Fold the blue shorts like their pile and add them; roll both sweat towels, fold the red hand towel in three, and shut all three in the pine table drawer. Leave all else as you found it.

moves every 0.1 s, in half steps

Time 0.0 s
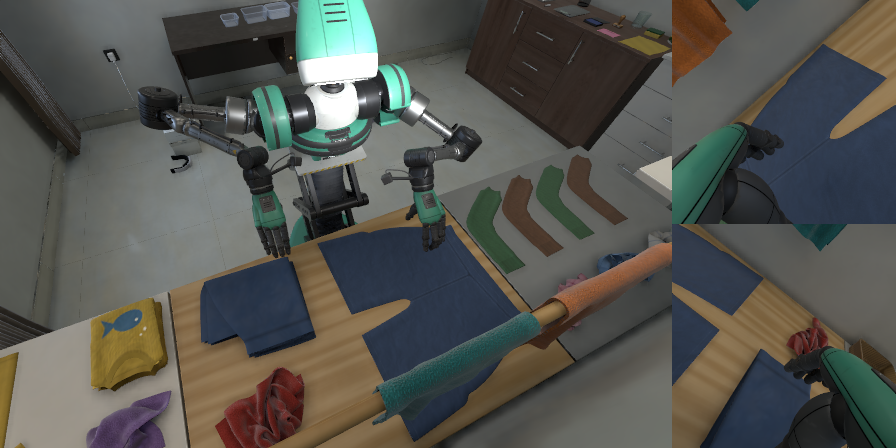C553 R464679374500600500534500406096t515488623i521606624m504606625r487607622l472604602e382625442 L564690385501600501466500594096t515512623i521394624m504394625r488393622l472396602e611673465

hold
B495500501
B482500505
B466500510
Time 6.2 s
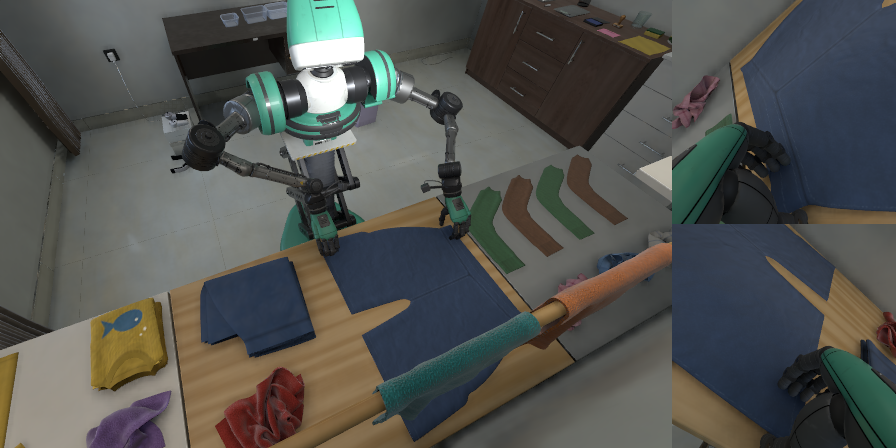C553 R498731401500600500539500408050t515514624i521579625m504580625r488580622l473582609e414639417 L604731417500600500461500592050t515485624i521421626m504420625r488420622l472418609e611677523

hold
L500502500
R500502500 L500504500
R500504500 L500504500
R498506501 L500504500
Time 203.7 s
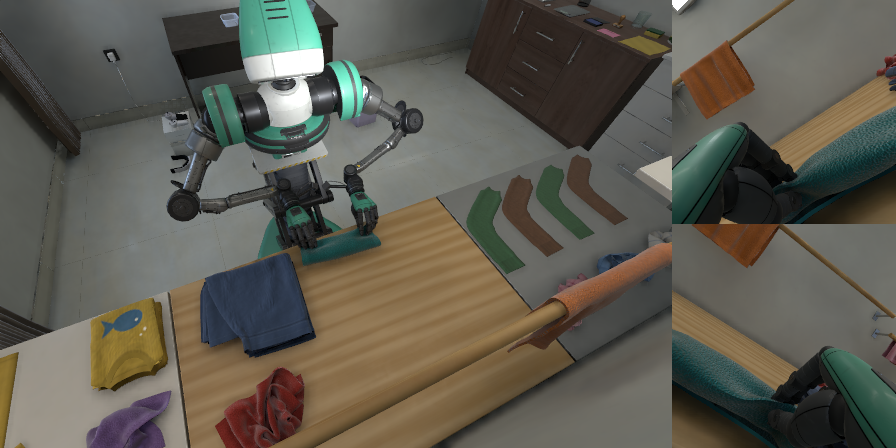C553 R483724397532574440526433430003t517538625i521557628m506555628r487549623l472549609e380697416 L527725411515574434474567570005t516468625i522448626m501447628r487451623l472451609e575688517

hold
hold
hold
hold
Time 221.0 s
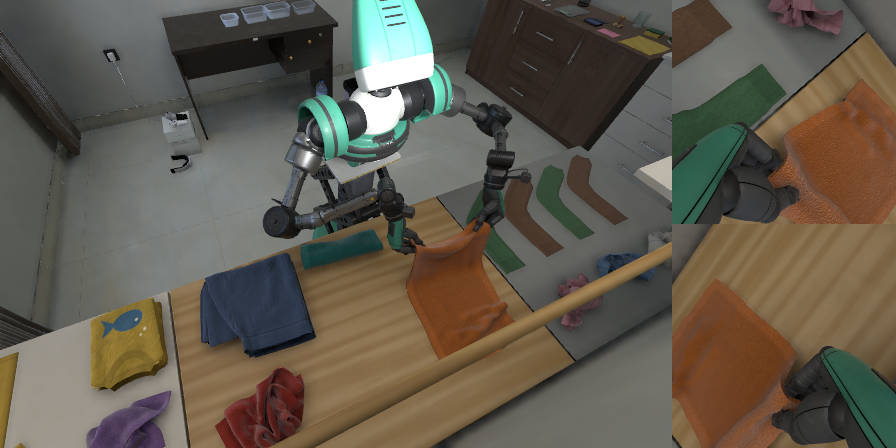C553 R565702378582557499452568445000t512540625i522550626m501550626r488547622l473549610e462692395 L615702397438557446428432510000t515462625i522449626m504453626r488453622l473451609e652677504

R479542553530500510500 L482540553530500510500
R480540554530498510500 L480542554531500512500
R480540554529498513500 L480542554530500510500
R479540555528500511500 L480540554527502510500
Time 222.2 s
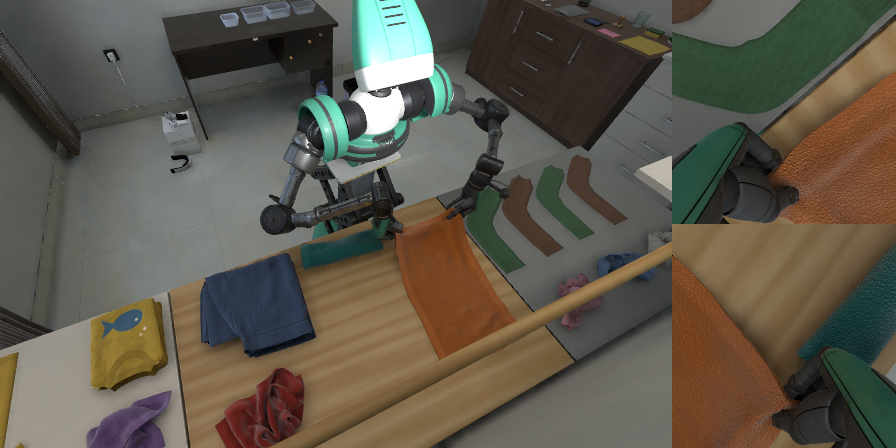C553 R556720404573564525441577475000t512540625i522550626m501550626r488547622l473549610e458698403 L606720422429564472439424480000t515462625i523449626m504453626r488453622l473451609e651677511

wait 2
R500498500
R500498503503500500500 L500498503
R497498510508502501500 L497498510500500503500
R494500519514502502500 L495500521501500504500
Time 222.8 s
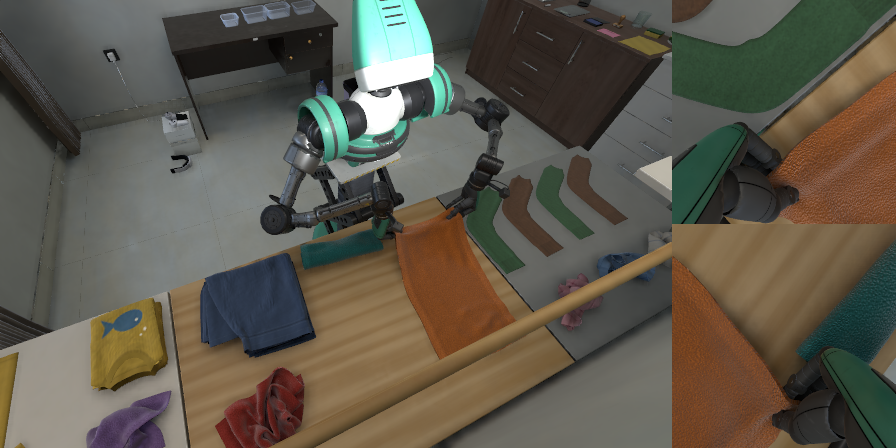C553 R556720404572564526441577476000t511540625i522550626m501550626r488547622l473549610e458699403 L606720422429564472439423480000t515462625i523449626m504453626r488453622l473451609e651676512

R491500529521500502500 L493500530502500506500
R490500534527500503500 L490500537500500507500
R489500533527500503500e494502505 L490500537500500507500
R491502529522500503500 L491500532500502507500
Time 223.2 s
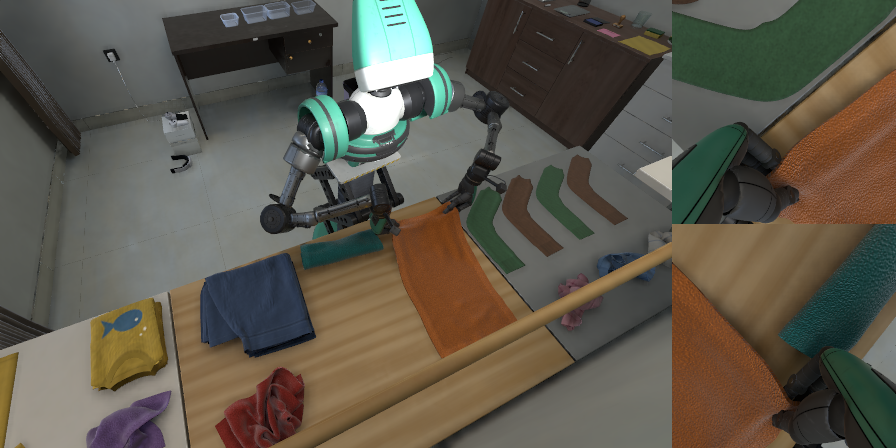C553 R554720411572560536439579491000t511540625i522550626m501550626r488547622l473549610e457700405 L604720430426561472443421480000t515462625i523449626m504453626r488453622l473451609e652672519

R493502520517500503500 L495500524
R495500514511500502500 L498500514500500503500
R498500507506500501500 L499500508501500502500
hold
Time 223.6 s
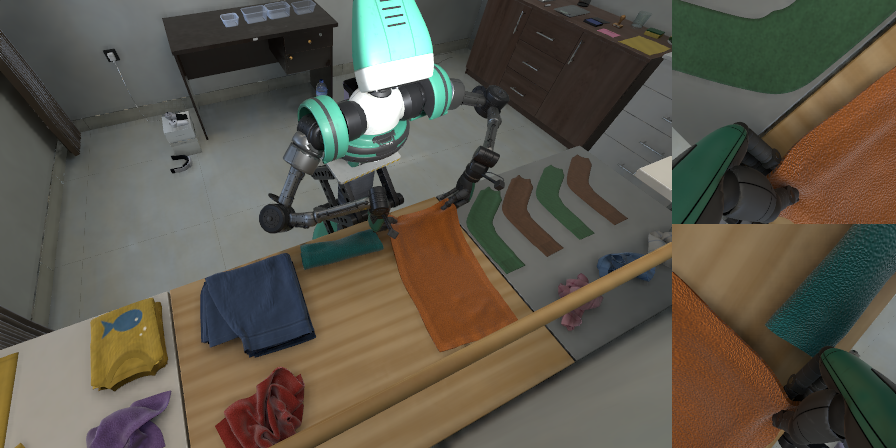C553 R553720415571557541438578498000t511540625i522550626m501550626r488547622l473549610e457700406 L603720433424559472445419480000t515462625i523449626m504453626r488453622l473451609e652669522

hold
hold
hold
R498498501t508536482i497480491r500501500l499501500 Lt504465482i496520490m501509494l499499500
R496498501t506520491i499495498m502498498r499507501l499506501 L504500502t502480491i498508496m500498498r499492501l498492502
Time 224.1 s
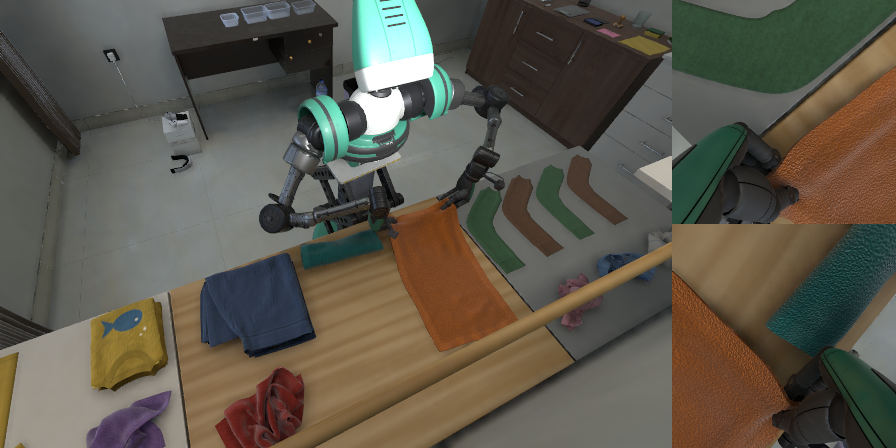C553 R553720415571557541438578498000t511540625i522550625m501550626r488548622l472549609e457700406 L603720433424559472445419480000t515461625i523449626m504452626r488453622l472450609e652669522

R492498499t504494499i499514500m502514500r499519501l498520501 L507498502t501505498i499488500m499479502r499475502l498481502
R489496496t503478500i500525500m502524500r498528501l500527500 L511494504t500520500i499477500m500478500r499476500l500475500
R485492493500500503500t503476500i499525499m502519499r500518499l501520499 L514492505500500497500t501524500i499477499m500475500r501484499
R485490493m501514499r501508498 L516490505m501487498r501492498
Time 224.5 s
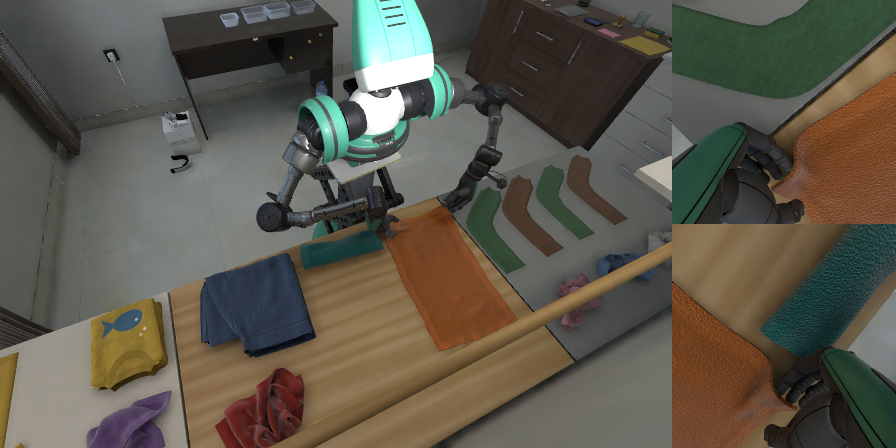C553 R550719414570558541437578498037t515520625i521574625m504571626r486572622l472575610e455699406 L605719434425560473444420480037t515479624i521427625m504427626r487429622l472426610e652668524

R486488491497498502500t500494500i500505500r501504499l501504499 L517486503499500496500t500507500i499494499m500494499r501495499l501495499
R484484489494498502500 L518482501498500494500i500499500
R490476483488498501500i500499500 L518478494493500490500t500498500r500498500
R495472476483498500500t500501500 L519474486487500489500
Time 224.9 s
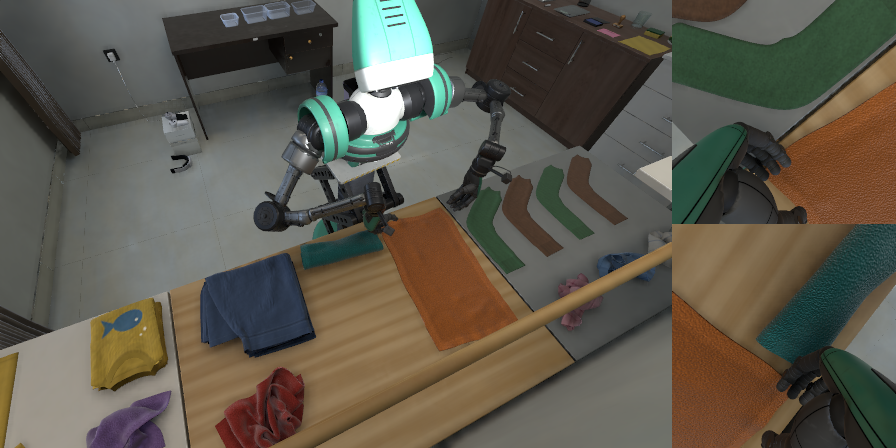C553 R548715411569561538437577492043t515518625i521575625m504575625r487576622l472578609e453697404 L609715433428563470440422483043t515482624i521424625m504424625r488424622l472422609e652665525

R502476476484494502500 L514476482492504489500i500501500
R507480480488490507500e525484469 L509480481499510488500
R514480475486482511500e538474454 L507480475504516485500
R518478464482476513500e547466446 L507476470505520479500
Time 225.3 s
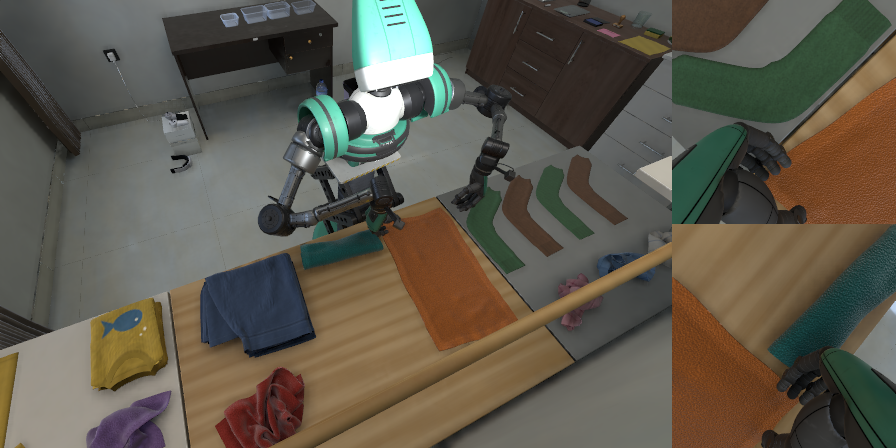C553 R549710405562569538434572477042t515518625i521575625m504575625r487576622l472578609e458693398 L612710429432569476431429489042t515482624i521425625m504424625r488424622l472422609e653668520

R520478460481474514500e552464446 L508476464505522476500
R520476460479474515500e552460452 L508476460507522475500
R522478462479474515500e546450454 L506480458507524475500
R520482460481474514500e538440457 L506482458505524476500
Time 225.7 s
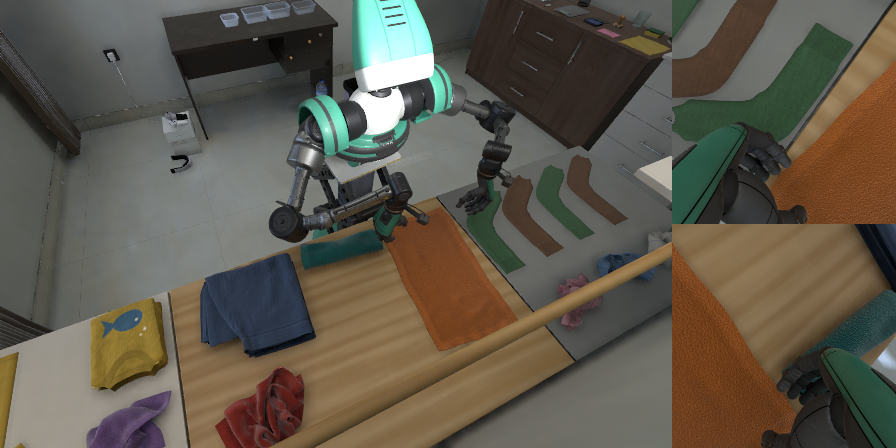C553 R553706397546581537433559455042t515518625i521575625m504575625r487576622l472578609e469684387 L614706421443581490418442499042t515482624i521425625m504424625r488424622l472422609e653673504

R520486460481476514500e534438462 L507486455505522476500e498490430
R521488457481476514500e535440467 L507486452504522475500e500474433
R522490456479474515500e535444474 L507488452504522475500e498470437
R522492456479474515500e535450480 L507492452505524476500e495470439
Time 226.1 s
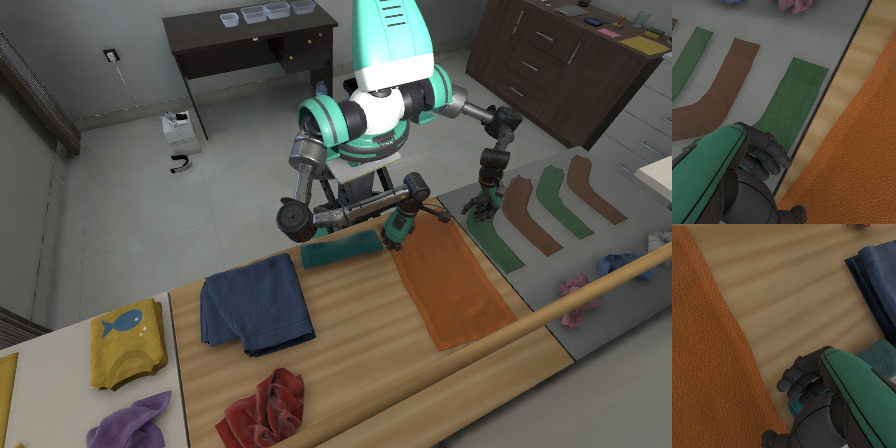C553 R557704387529590532438544435042t515518625i521575625m504575625r487576622l472578609e476671380 L616704412457590502410457512042t515482624i521425625m504424625r488424622l472422609e652670489

R522492456479474513500e530452483 L508494450503524478500e495466446
R521498455480474510500e525456487 L508498450499524478500e494468455
R521500455480472507500e517458490 L506500448493526480500e493480468
R523502453481470504500e511458492 L507502445488530484500e492490476
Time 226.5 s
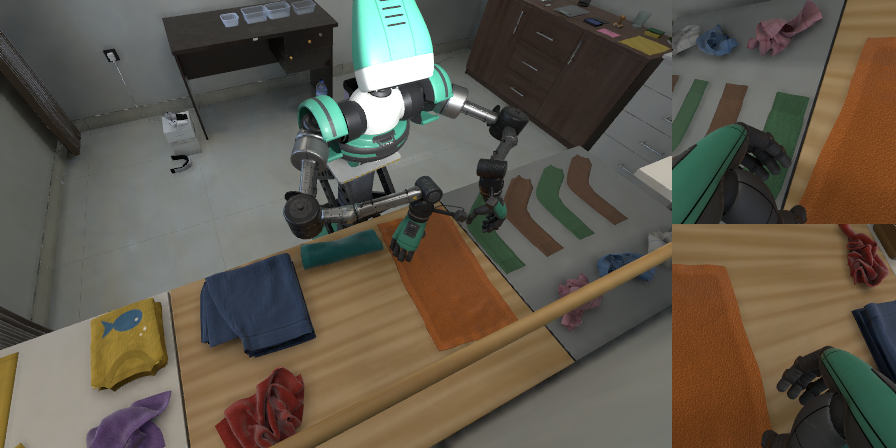C553 R561704377517596524450529418042t515518625i521575625m504575625r487576622l472578609e482662377 L618704401472596507409471530042t515482624i521425625m504424625r488424622l472422609e651664479

R522506452481470504500e508462494 L506506441487530485500
R522508449481470504500e506466495 L505508439487530485500
R524510448480470503500e503480498 L504510435487530485500
R524512448481468501500e504490499 L504512435487530485500
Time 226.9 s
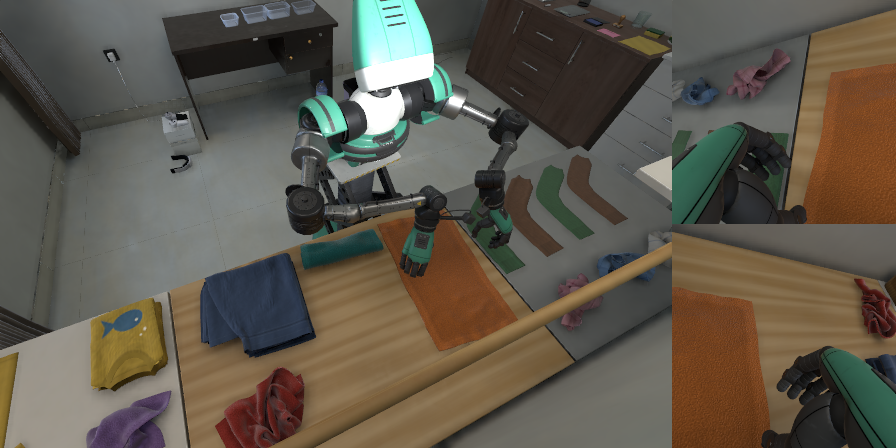C553 R566706366510599513469515406042t515518625i521575625m504575625r487576622l472578609e484655376 L620706387484599504416484552042t515482624i521425625m504424625r488424622l472422609e649663473

R524514448481468501500 L505514432487532485500e485514476
R524516445481470501500 L506516431487532485500
R526516444482470503500 L508518430488530487500
R526518441484470502500 L508520430487528489500
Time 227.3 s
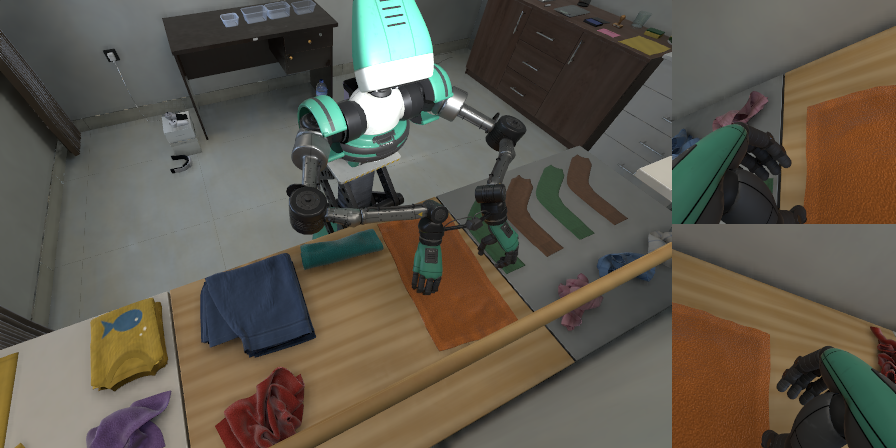C553 R571710353505600502491503400042t515518625i521575625m504575625r487576622l472578609e485655376 L622710372495600499429497570042t515482624i521425625m504424625r488424622l472422609e645665468

R528522437489472498500 L510524426489528496500
R530528433494472495500 L512528422492528499500
R532532429496472495500 L515534419493528500500
R533536426496472495500 L514538418493528500500e467508462
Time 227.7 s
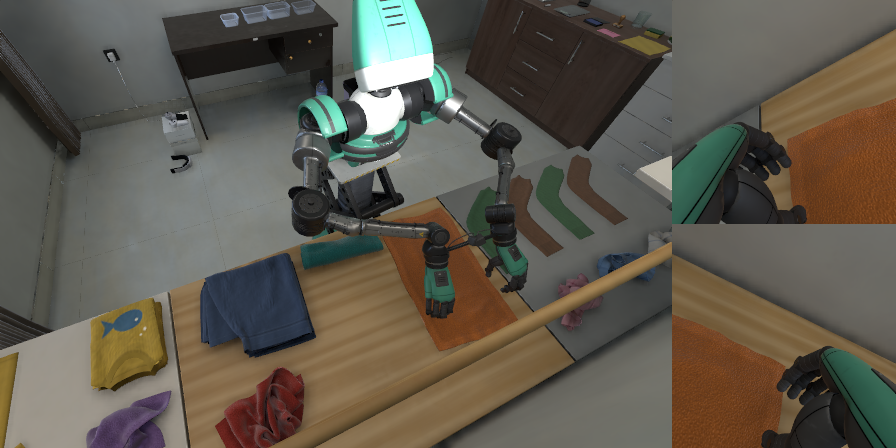C553 R577716338506600499512498401042t515518625i521575625m504575625r487576622l472578609e486657376 L625716355496600495445502584042t515482624i521425625m504424625r488424622l472422609e640667461

R534540428495472494500 L517542418494528502500e462508458
R532542429495474494500 L517544423494526502500e454510454
R529544439499478496500 L515546432495522504500
R524538448503482498500 L515540442498518504500
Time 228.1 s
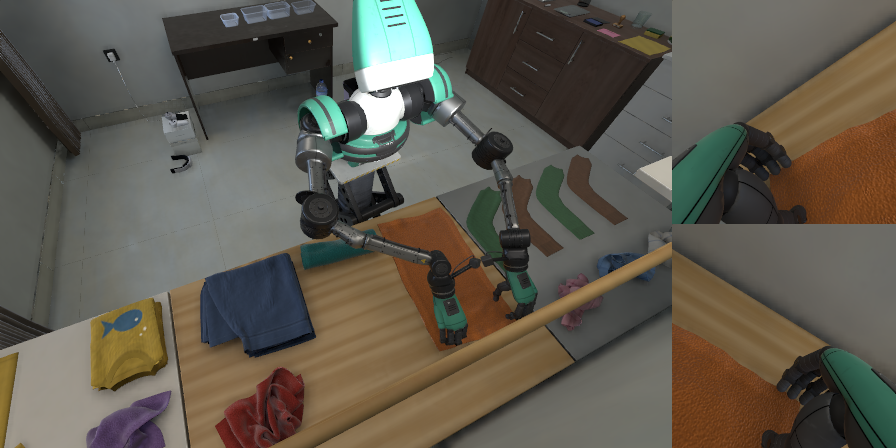C553 R584724324509600499530496405042t515518625i521575625m504575625r487576622l472578609e491661376 L628725340494600494461503592042t515482624i521425625m504424625r488424622l472422609e630669451

R517532463504488499500 L512534459501512502500
R511524474504494499500 L507524472501506502500
R506512488502498499500 L502514486
hold
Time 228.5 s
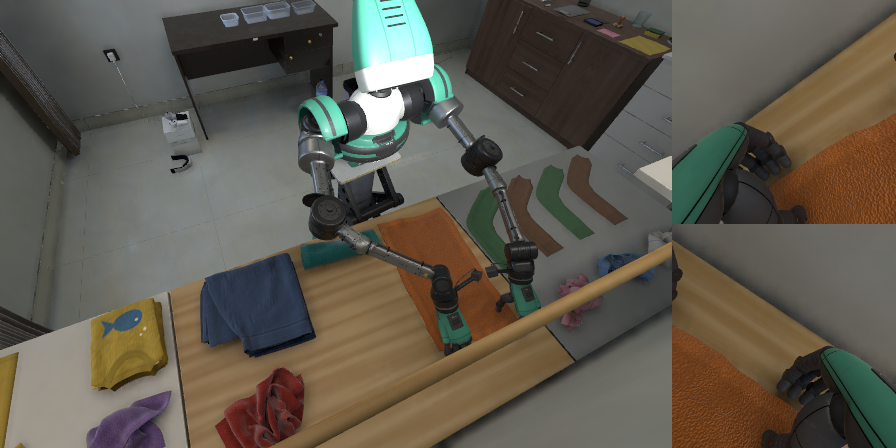C553 R585728319508600502535499406042t515518625i521575625m504575625r487576622l472578609e497664377 L630729334492600496466501594042t515482624i521425625m504424625r488424622l472422609e619669443

hold
hold
hold
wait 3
L500500500
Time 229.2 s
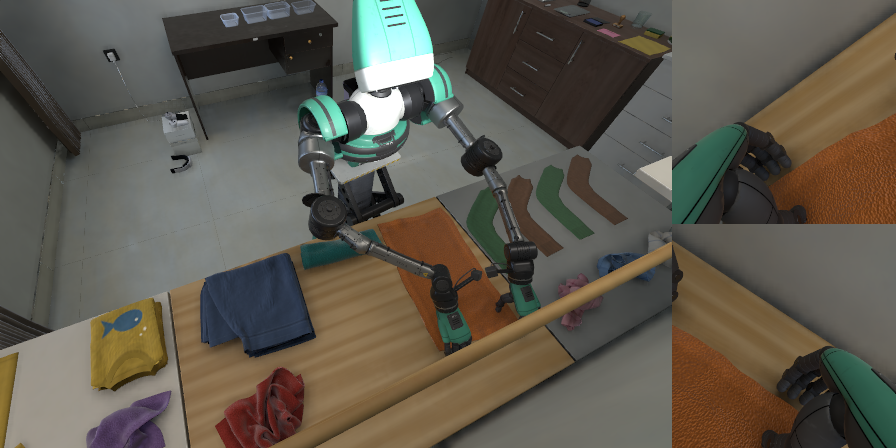C553 R585728319509600501534498406042t515518625i521575625m504575625r487576622l472578609e496664377 L630729334492600495465502594042t515482624i521425625m504424625r488424622l472422609e619669443

hold
hold
hold
R500504500503500500500 L499504498503500500500
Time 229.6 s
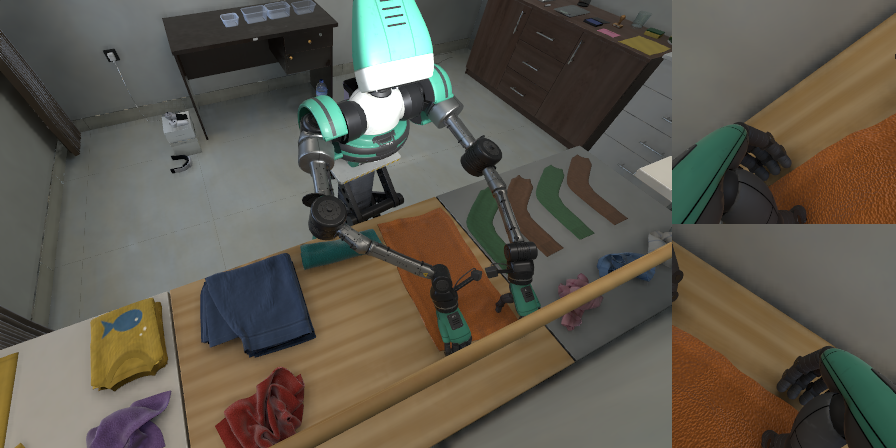C553 R585729319509600502534499406042t515518625i521575625m504575625r487576622l472578609e496664377 L630730334492600496465501594042t515482624i521425625m504424625r488424622l472422609e619669443

R502508499 L499508498
R502510496504500502500 L498508497504500502500
R501508494504500502500 L498508497504500502500
L499504498
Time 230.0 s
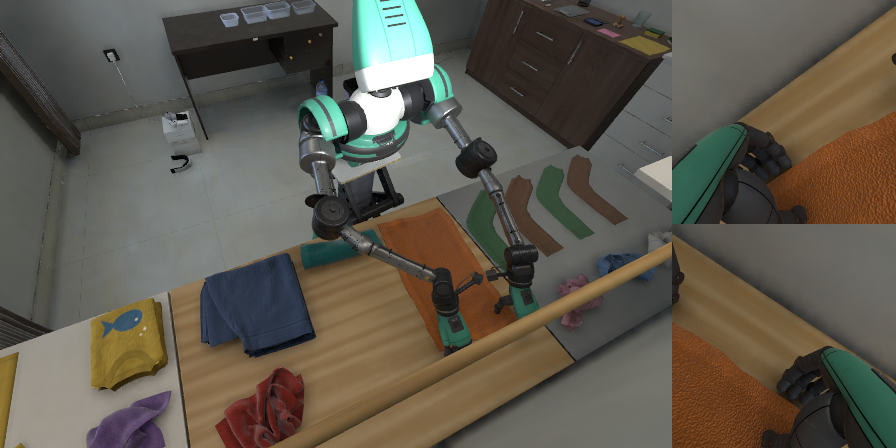C553 R586730318508600504534502406042t515518625i521575625m504575625r487576622l472578609e499665378 L629731334491600498465499594042t515482624i521425625m504424625r488424622l472422609e614668440

hold
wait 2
L500500500
R500502500 L500502500
R501504502 L500504500
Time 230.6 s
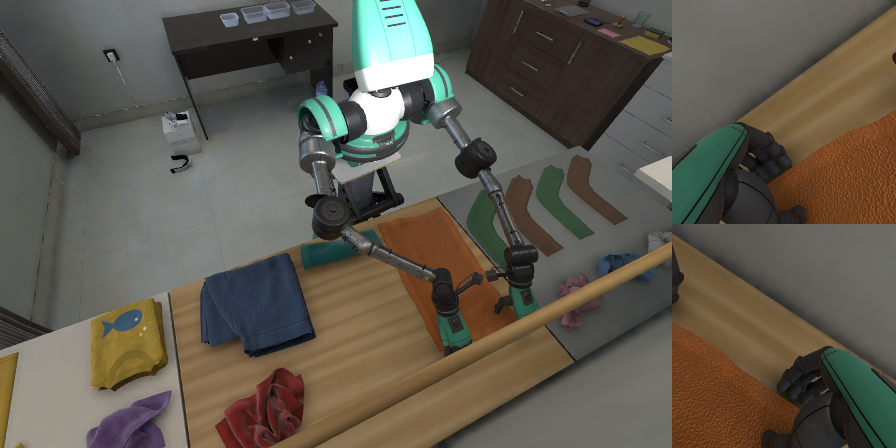C553 R586731318508600505534502406042t515518625i521575625m504575625r487576622l472578609e499665378 L629732334491600498465498594042t515482624i521425625m504424625r488424622l472422609e613668440

R501506502 L498504501
L497504500
R500506500 L500506500
Rt501500500 Lt499501501
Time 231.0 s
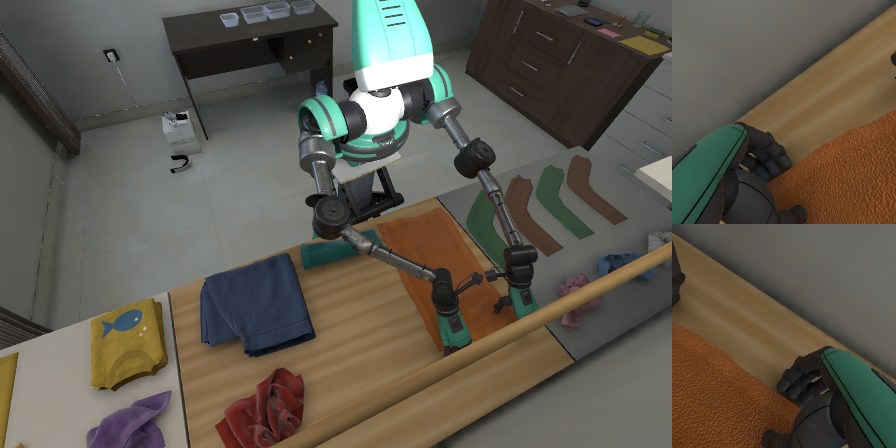C553 R586731319508600505535502406042t514518624i521575625m504575625r487576622l472578609e499665378 L629732334491600498465499594042t515481624i521425625m504424625r488424622l472422609e613668440

hold
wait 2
Rt501503500i500498500m500498500r500497500l500497500 Lt500498500i500502500m500502500r500503500l500503500
Rt501505500i500495500m500496500r500494500l500495500 Lt500495500i500504500m500504500r500505500l500506500
R500506500l500495500 Li500504500m500504500r500505500
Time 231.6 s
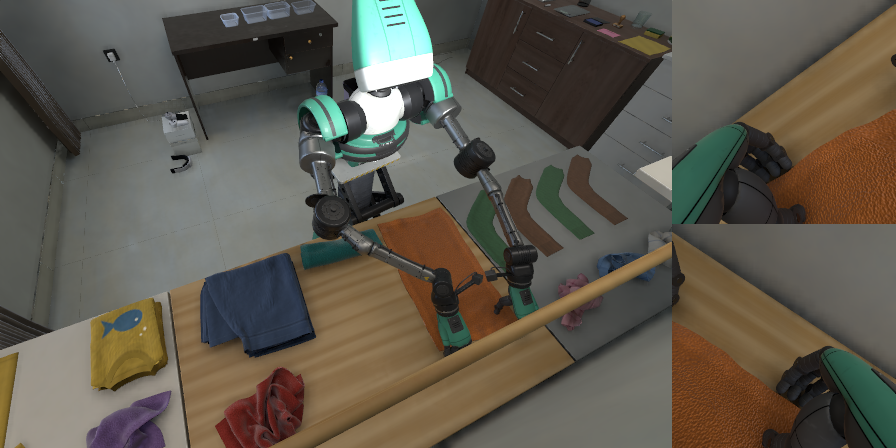C553 R586731319508600505535502406038t515520624i521572625m504573625r487572622l472574609e499665378 L629732334491600499465498594038t515480625i521427625m504427625r488428622l472426609e613668440

Rt500505500i500496500m500496500r500494500l500495500 Lt500495500i500504500m500504500r500505500l500505500
Rt500505500i500496500m500496500r500494500l500495500 Lt500494499i500504500m500504500r500505500l500505500
Rt500505500i500496500m500496500r500494500l500495500 Li500504500m500504500r500505500l500505500
R499508498t500506500i500496500m500496500r500494500l500495500 Lt500494499i500504500m500504500r500505500l500505500
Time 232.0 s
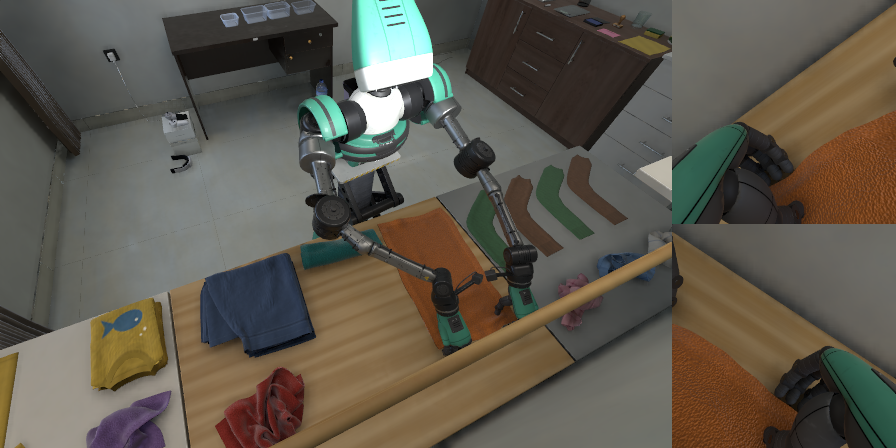C553 R586731319508600505535502406031t515522625i521568625m504568625r487565622l472568609e499665378 L629732334491600499465498594030t515476624i521432625m504432625r488434622l472432609e613668440

Ri500495500m500496500r500494500l500495500 Lt500495500i500504500m500504500r500505500l500505500
Rt500507499i500495500m500496500r500494500l500495500 Li500504500m500504500r500505500l500505500
R500508497t500502499i500495500m500496500r500494500l500495500 Lt500496500i500504500m500504500r500505500l500505500
Ri500495500m500496500r500494499l500495500 L500508497t500494500i500504500m500504500r500505500l500505500
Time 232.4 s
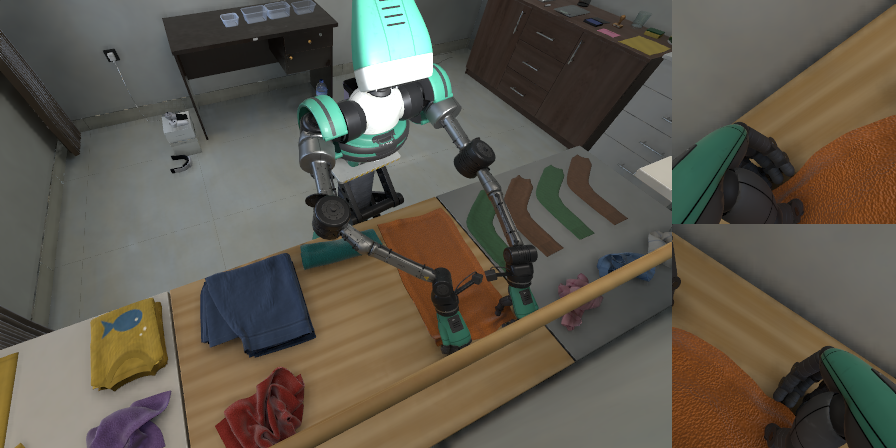C553 R586731319508600505535502406024t515524624i521562625m504564625r487558622l472562609e499665378 L629732334491600498465498594023t515475625i521436625m504436625r488440622l472438609e613668440

Ri500495500m500496500r500494499l500495500 Lt500494500i500505500m500504500r500505500l500505500
Ri500495500m500495500r501494500l500495500 L502508499t500498500i500505500m500505500r500505500l500505500
Ri500494500m500495500r501495500l500495500 Li500505500m500505500r500505500l500505500
Ri500494500m500495500r500495500l501495500 L503506498i500505500m500505500r500505500l500505500
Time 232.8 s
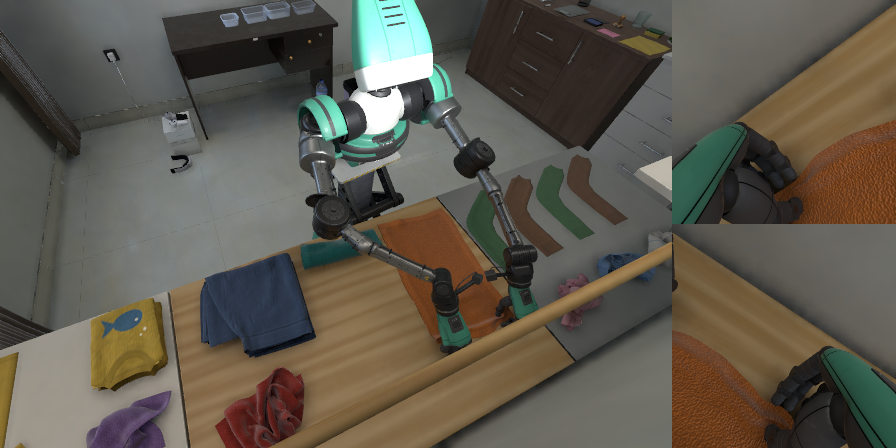C553 R586731319508600505535502406019t514524624i521557626m504559625r488551622l472556609e499665378 L629732334491600498465498594016t515473625i521442626m504442625r488446622l472444609e612668440

Ri500493500m500495500r500495500l501495500 Li500505500m500505500r500506500l500505500
Ri500493499m500495500l500495500 L502506499i500506500m500505500r500506500l500505500
Ri500493498m500495500l500495500 Li500506500m500505500r500505500l500504500
Rm500495500 Li500506499m500505500
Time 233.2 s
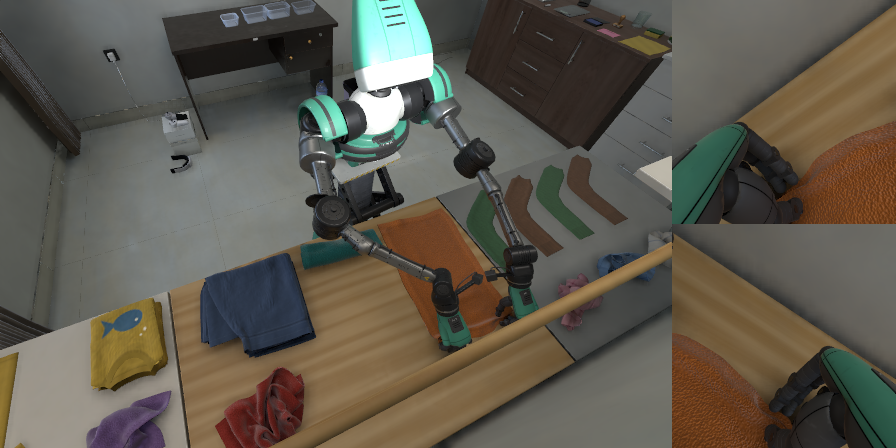C553 R586731319508600505535502406012t514524624i521549625m504553625r488547622l472550609e499665378 L629732334491600498465498594011t515473625i521447626m504447626r488452622l472450609e612668440

Ri500497499m500495500 L503508500i500507499m500506500
Rm500495500 Lt500496500i500504499m500504500
Rt501510499m500498499 Lt501482496i499508497m501504498
R500510500t502524494i499492496m500496497 Lt503468489i498514493m501508495
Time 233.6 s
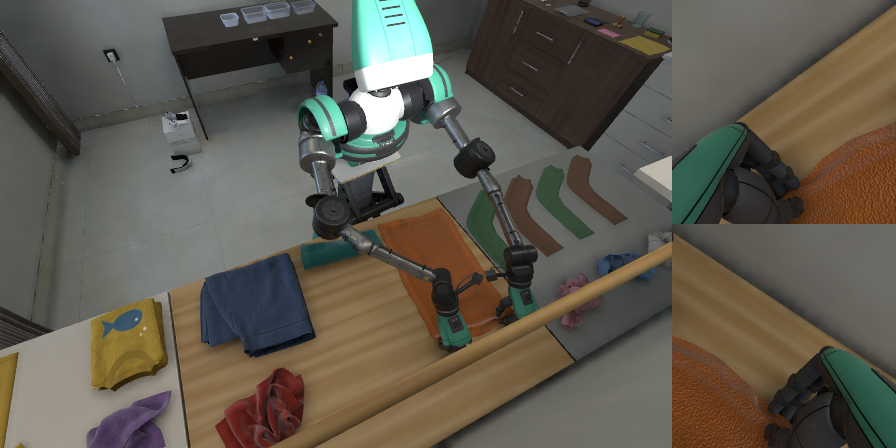C553 R586731319508600505535502406007t515526624i521547624m504549625r488547622l472549609e499665378 L629732334491600498466499594006t515472625i521453625m504450626r488453622l472451609e612668440

Rt504535488i498485493m501493495 Lt504459482i497519490m501511493
R499508498t504535485i498484492m501491495 L502506499
Lm502509495
Rt504535485i498482491m500490495 L502508499
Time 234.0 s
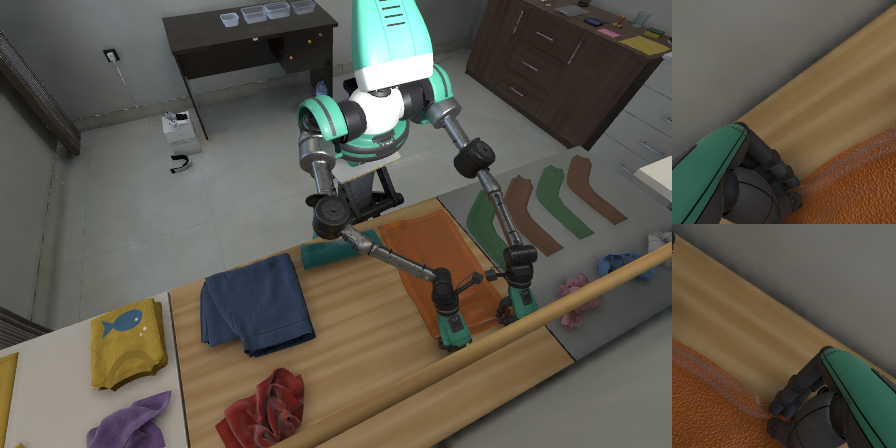C553 R586731319508600505535502406002t515531624i520547624m504549625r488547622l472549609e499665378 L629732334491600498465498594001t516468624i521452625m505452624r488453622l472451609e612668440

Rm500489495 Lt503463483i497520490m502509496
Rt504535485
Rt504536484m502489495
hold
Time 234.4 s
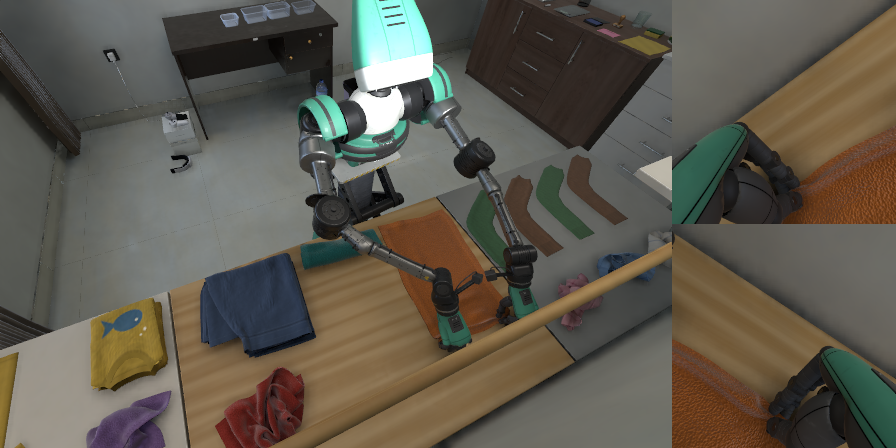C553 R586731319508600505535502406001t515531624i521547624m507548625r488547622l472549609e499665378 L629732334491600498466499594001t517468624i521452625m508453625r488453622l472451609e612668440

L502508499t503462483
hold
hold
R497500500494500499500 L504498499495500496500m497509495
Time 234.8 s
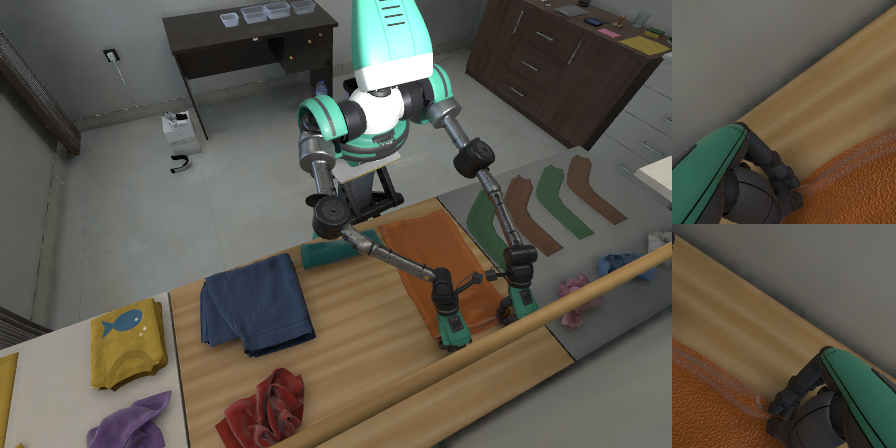C553 R586731319508600504535501406001t515531624i521547624m507548625r488547622l472549609e499665378 L629732334491600498466499594000t517468625i522452625m508453625r488453622l472451609e612668440

R495492504488500497500 L504488505488500494500
R494480509480500493500 L504480512480500493500
R493472515476500491500t504536484 L500472520474500492500
R491472519472500489500 L497472522473500490500
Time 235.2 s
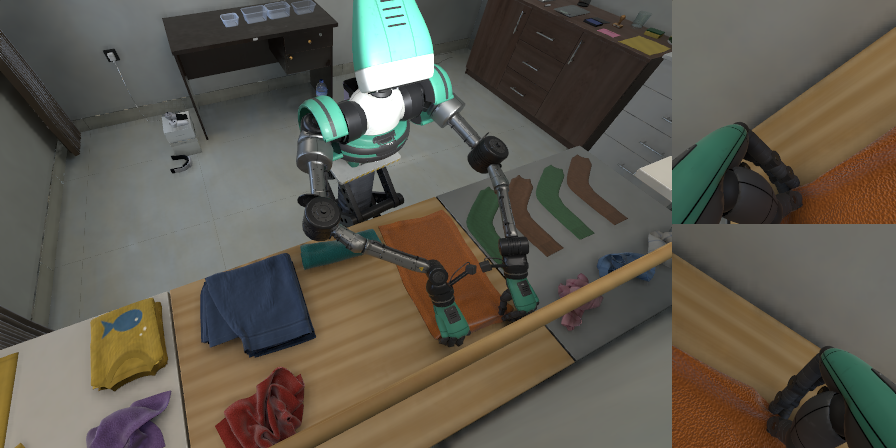C553 R585727320513598489534485407001t515532624i521547625m507548626r488547622l472549609e492665377 L629727336498598483466516593000t517468625i522451625m508453625r488453622l472451609e627672449

R490480520472500489500 L492480523470500490500
R491486522472500489500 L491486522470500490500
R491490522473500490500e472508503 L492490523473500490500e531522549
R491492524473500490500e475510503 L492492523473502490500e523526545
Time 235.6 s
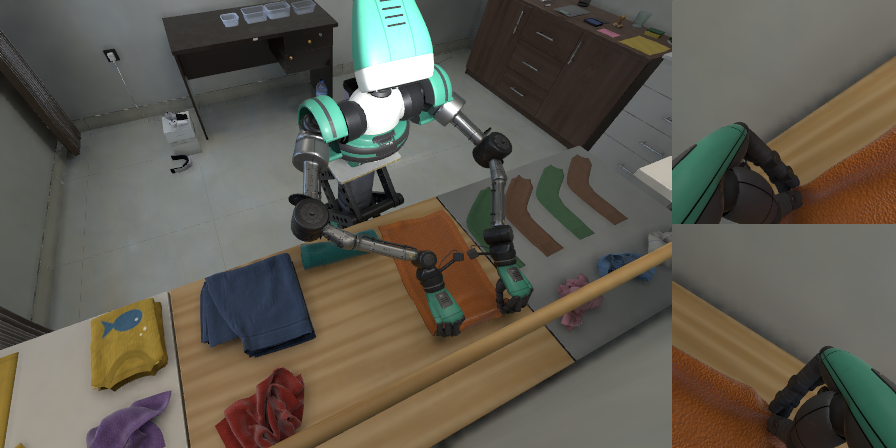C553 R584723324521593468532463413001t516532624i521548625m507549626r488547622l472549609e485666377 L628724340505593462468537587000t517467625i522451625m508453625r488453622l472451609e636676460

R490496527472500489500e478516507 L492496526470502490500e516538548
R489506528472500489500 L491506529470500490500e507548550
R489512528472500489500 L491510529470500490500
R489518528473500490500 L491518529474500492500
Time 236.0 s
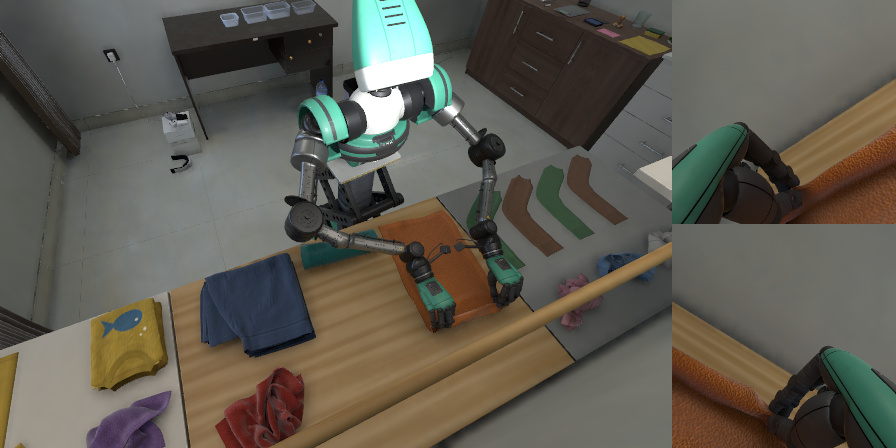C553 R582724329528582450528443423001t516533624i521549625m507549626r488547622l472549609e481671379 L626724345511582444472557577000t517467625i522451625m508453625r488453622l472451609e638685471

R490520527477500492500m498488493 L492520526478498491500
R493518520484500495500 L495518521482498493500
R493514515489500496500 L496514515486500495500
R496508508493500498500
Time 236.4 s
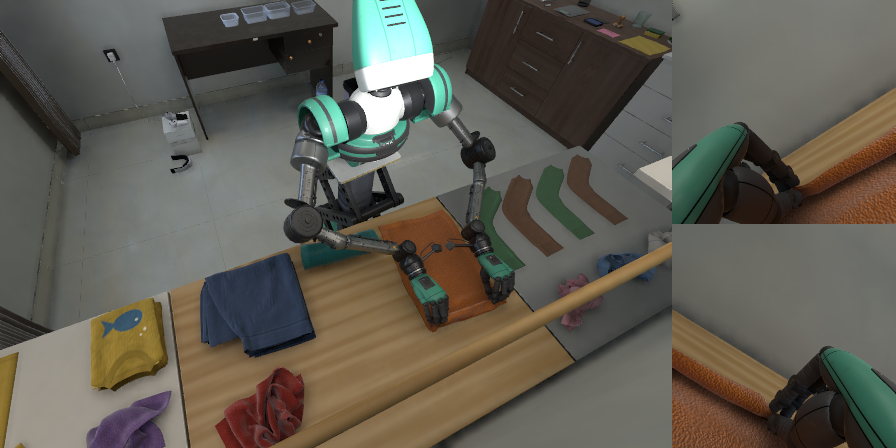C553 R581727333531575441526434430000t515533624i521549625m504549626r488547622l472549609e480676381 L625728349514574435474567570000t517467625i522451625m508453625r488453622l472451609e635694478

hold
L500500500
hold
Rt504533486l500501500 Lt502465484i497521490
R498500504t502524491i499489495m500497496r499506500l499506501 L499500506t501475490i498511495m497502498r499494500l499494501
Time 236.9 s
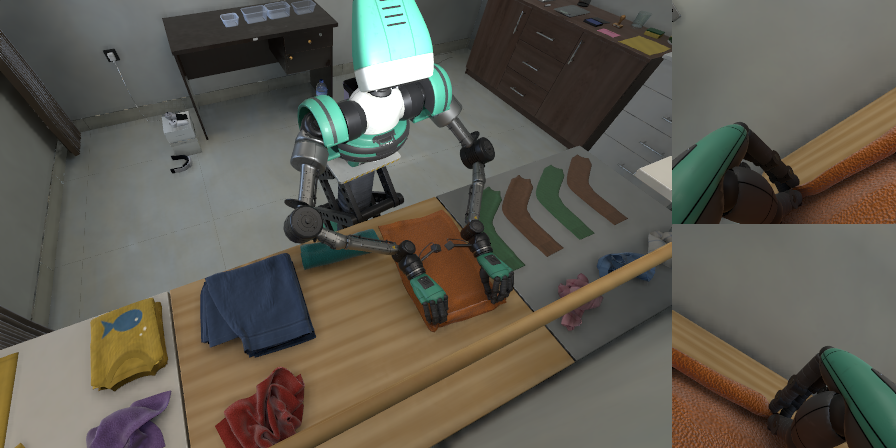C553 R581727333531574441526433430000t516534624i521549625m504549626r488547622l472549609e480676381 L624728349514574435475567570000t517467625i521450625m508453625r488453622l472451609e635694478

R497502510t500504499i500509501m499514501r499515501l498516501 L497502510t499496498i500493500m497489500r499485501l498485501
R495502514506502501500t499488501i500520501m500518500r499523500l499522501 L497502512506500501500t498511500i500480501m498477501r499477500l500478501
R493500515511500504500t499485501i499520500m501522500r500518500l499519500 L496502515512500503500t498514500i500479500m498481500r500482500l501484500
R493498518518500507500t499484501i499517499m501513498r501508499l502511499e491482494 L493500518518500507500t499515500i499482499m499485499r501492499
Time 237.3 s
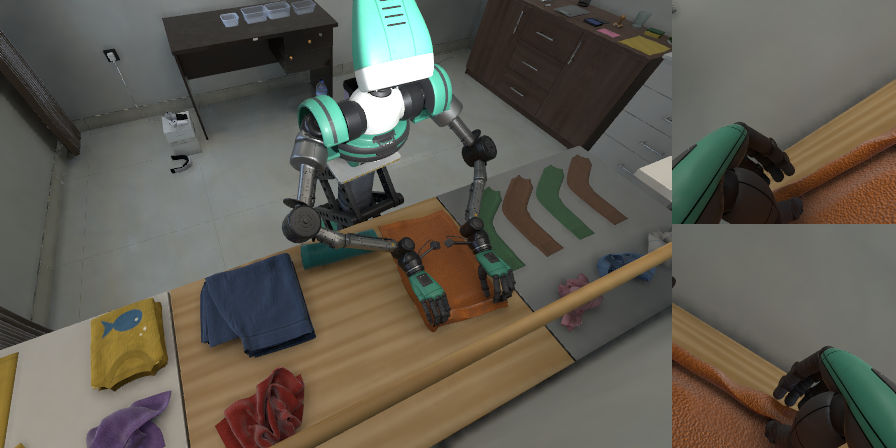C553 R580728336530577444527436428024t515527624i521565626m504566626r486568622l471569611e478676381 L624728351514577438474564573024t515473624i521435626m505434626r487432622l471431610e637693479

R493500520522500509500t500494500i500508499r501505499l502505499 L491500519520500507500t500506500i500492499m499493499r501495499l501494499
R493502520527500510500t500496500i500502499m500501499 L491500522524500509500t500503500
R491502519530500510500 L493500520530500510500
R493500518531500512500t500495500 L491500519533500511500
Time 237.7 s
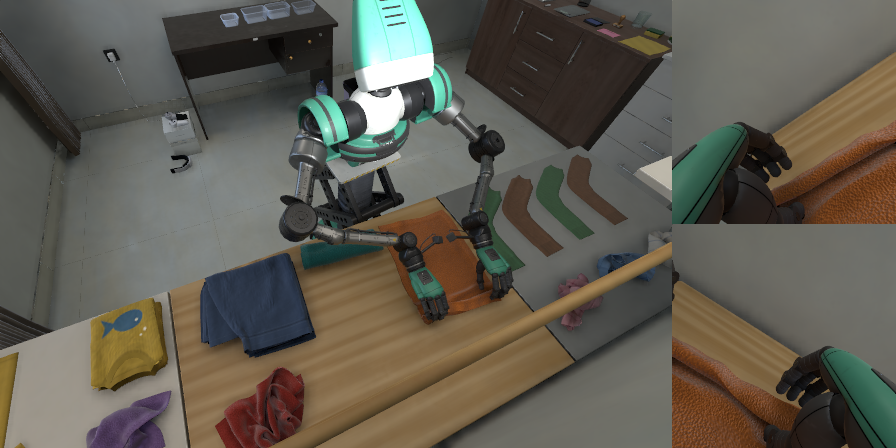C553 R577728341524589461531455416034t515523624i521572625m504573625r487572621l473574610e476672380 L622729357508589455469545584036t515479624i521427625m504427625r488428621l472425610e641687478

R494500519531500512500 L493500518531500512500e519456481
R493496518531500512500t500496501 L495498516532500513500e515458479
R493494515529500513500 L495494514531500512500
R497484510527500510500 L493484510528502511500
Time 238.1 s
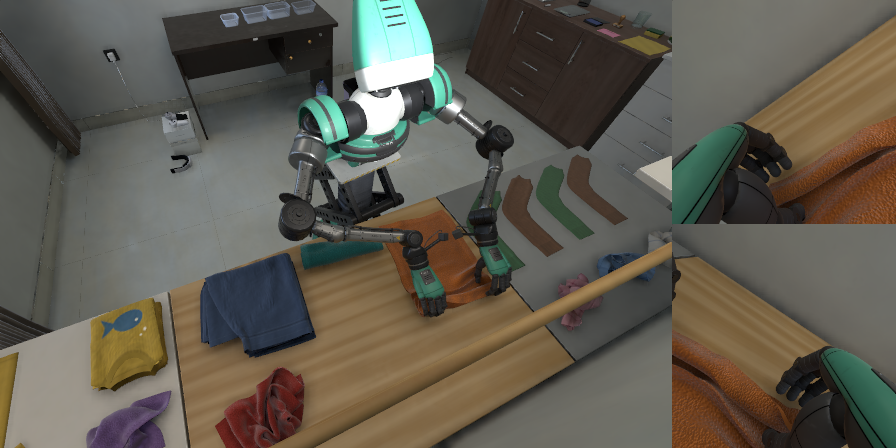C553 R576728345516597482533478408038t515519625i521572625m504573625r487573621l473574610e476668379 L620729361500597476466523591037t515479624i521427625m504427625r488427621l472425610e644679474

R500476503524500509500t500502500e507472492 L498476504526502508500t500499500
R506474481526500511500e518470491 L507474482527500510500
R513480463528500511500e533474491 L513480463530500510500
R515492457530500510500 L514490455530500510500
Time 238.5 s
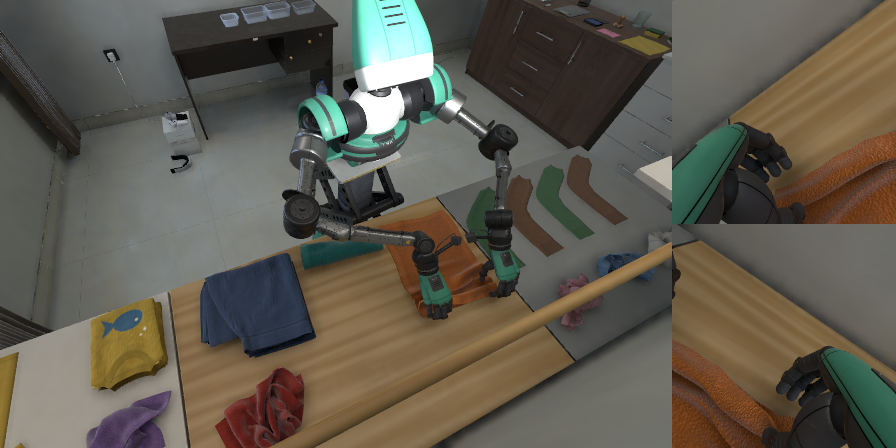C553 R577724341508600502534499406037t515520624i521572625m504573625r487573621l473574610e480663377 L622724357493600496466501594036t515479624i521427625m504427625r488427621l472425610e641672466

R516502458530500510500t500501500 L514502458528500511500
R516506461528500511500 L513506461528500511500
R513506463526500511500 L514506462527500510500
R509504471520500507500 L513504471520500507500
